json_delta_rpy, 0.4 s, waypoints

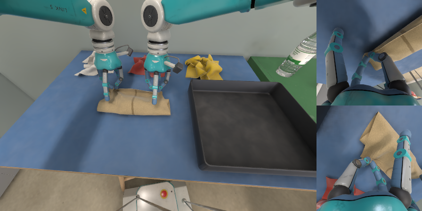R 468 -55 37, -21 6 -98, 24 97 0, 0, tips 0 -5 124, 83 0 119, 0 8 124, -77 0 121. L 510 103 34, -19 5 -98, -17 -99 -2, 0, tips 0 5 123, 75 0 122, 0 -8 123, -75 0 122. Base. Head -9 52. Camera 151 -11 344, 61 -9 -79, -15 -99 0

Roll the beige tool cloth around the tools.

{"right": {"position": {"x": -0.6, "y": -0.1, "z": -1.5}, "rotation": {"roll": 0.1, "pitch": 0.6, "yaw": 0.0}, "thumb": {"thumb_x": 0.0, "thumb_y": 3.0, "thumb_z": -5.0}, "index": {"index_x": 4.0, "index_y": 0.0, "index_z": -3.0}, "middle": {"middle_x": 0.0, "middle_y": -8.0, "middle_z": -7.0}, "ring": {"ring_x": -9.0, "ring_y": 0.0, "ring_z": -5.0}}, "left": {"position": {"x": -0.8, "y": -0.4, "z": -1.5}, "rotation": {"roll": 0.1, "pitch": 0.5, "yaw": 0.0}, "thumb": {"thumb_x": 0.0, "thumb_y": -1.0, "thumb_z": -3.0}, "index": {"index_x": 10.0, "index_y": 0.0, "index_z": -6.0}, "middle": {"middle_x": 0.0, "middle_y": 6.0, "middle_z": -5.0}, "ring": {"ring_x": -10.0, "ring_y": 0.0, "ring_z": -5.0}}, "base": {"forward": -0.3, "left": 0.0, "turn_left": 0.0}}
